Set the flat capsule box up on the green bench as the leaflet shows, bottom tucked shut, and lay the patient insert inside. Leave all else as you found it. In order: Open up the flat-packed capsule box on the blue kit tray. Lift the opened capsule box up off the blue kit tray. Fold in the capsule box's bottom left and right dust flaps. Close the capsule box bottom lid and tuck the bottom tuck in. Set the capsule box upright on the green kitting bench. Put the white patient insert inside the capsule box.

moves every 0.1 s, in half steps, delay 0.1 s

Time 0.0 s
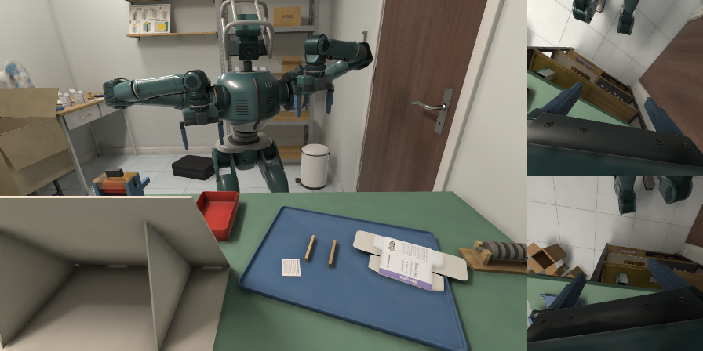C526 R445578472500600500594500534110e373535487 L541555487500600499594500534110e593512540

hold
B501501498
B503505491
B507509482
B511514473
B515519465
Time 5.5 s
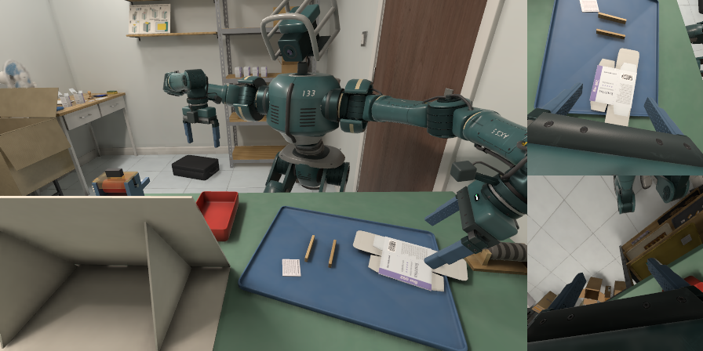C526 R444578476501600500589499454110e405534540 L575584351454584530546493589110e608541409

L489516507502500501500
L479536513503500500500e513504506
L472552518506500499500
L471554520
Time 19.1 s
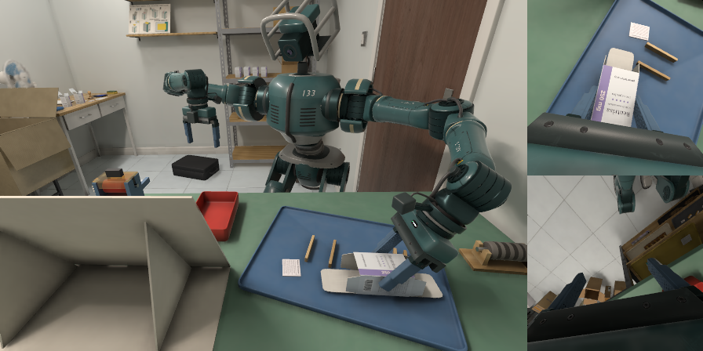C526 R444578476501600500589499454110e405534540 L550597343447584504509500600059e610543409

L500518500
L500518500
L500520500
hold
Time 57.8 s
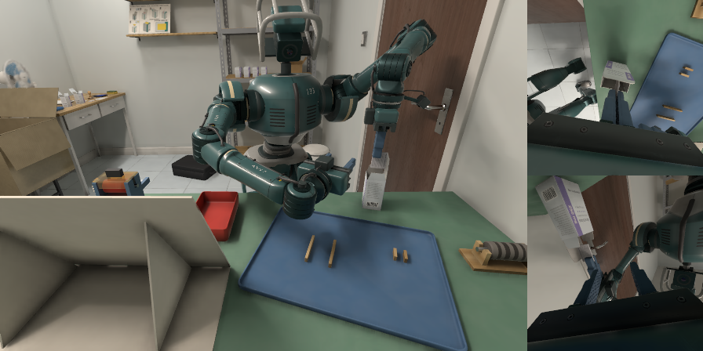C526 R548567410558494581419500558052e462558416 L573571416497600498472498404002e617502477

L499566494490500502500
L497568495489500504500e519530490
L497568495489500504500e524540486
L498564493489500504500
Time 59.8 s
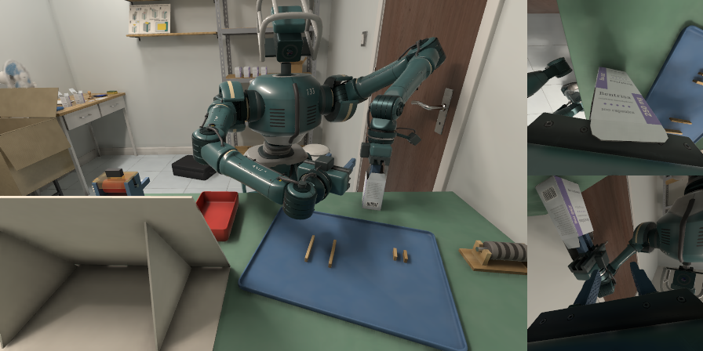C526 R548567410558494581419500558052e462558416 L572588415494599490472488405010e622510474

L502440507513500497500
L503430505514500496500
L499422504512500495526
L481414507508500496500
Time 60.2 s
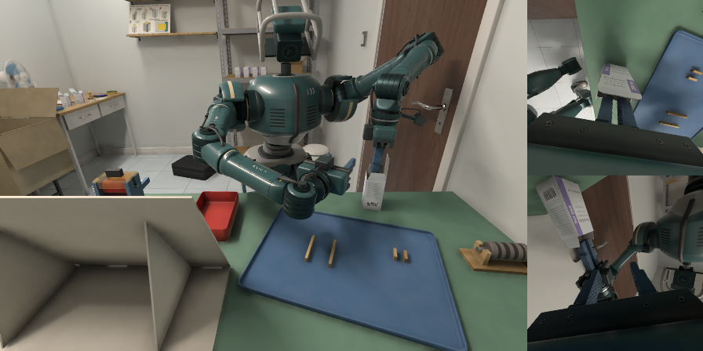C526 R548567410558494581419500558052e462558416 L573574416497600498472498404012e619506475

L463414511504500498538
L463428511
L471452507
L486476504
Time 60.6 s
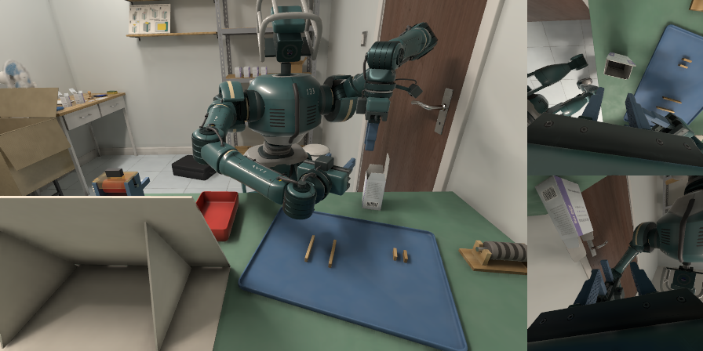C526 R548567410558494581419500558052e462558416 L566559418498600500472499404048e614500476

L494492501
hold
hold
hold
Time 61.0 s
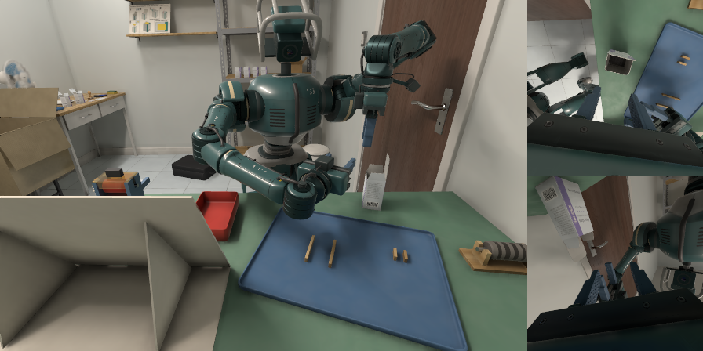C526 R548567410558494581419500558052e462558416 L565558418498600500472500404050e614500476

hold
hold
hold
hold
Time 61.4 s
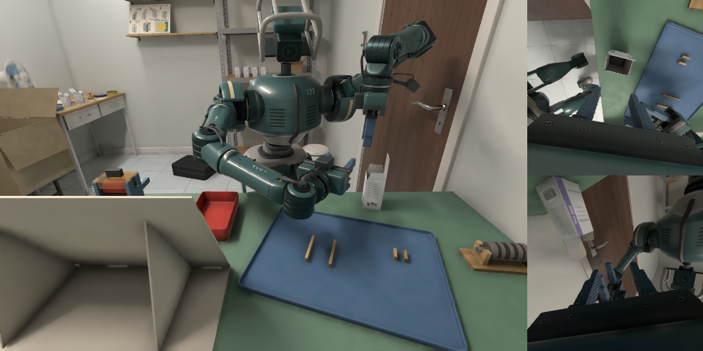C526 R548567410558494581419500558052e462558416 L565558418498600500472500404050e614500476

hold
hold
hold
hold
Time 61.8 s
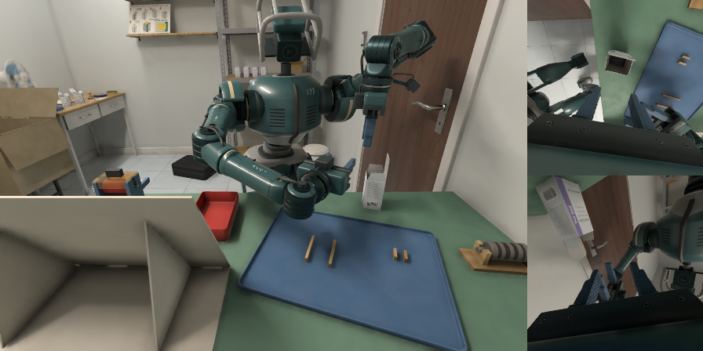C526 R548567410558494581419500558052e462558416 L565558418498600500472500404050e614500476

done
